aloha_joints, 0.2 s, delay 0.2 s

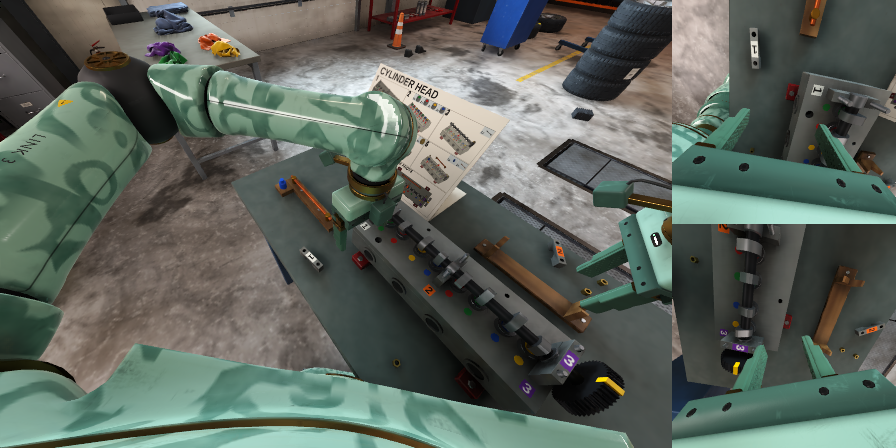R joints 117 85 -102 138 137 -117 22, 307 -339 217, 0 0 -100, 94 -34 0, 50. L joints 100 13 -95 106 124 -102 -13, 386 -4 172, 0 -1 -100, 68 -74 1, 92. Torso joints 353. Base. Camera 133 11 530, 59 9 -80, 15 -99 0
[1.750, 0.234, -1.654, 1.853, 2.172, -1.789, -0.226, 0.84, 2.043, 1.484, -1.772, 2.410, 2.396, -2.038, 0.387, 0.45, 0.353, 0.000, 0.000, 0.000]

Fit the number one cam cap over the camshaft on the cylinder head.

[1.564, 0.391, -1.598, 1.950, 2.032, -1.869, -0.826, 0.84, 2.043, 1.483, -1.772, 2.410, 2.396, -2.038, 0.389, 0.45, 0.353, 0.000, 0.000, 0.000]
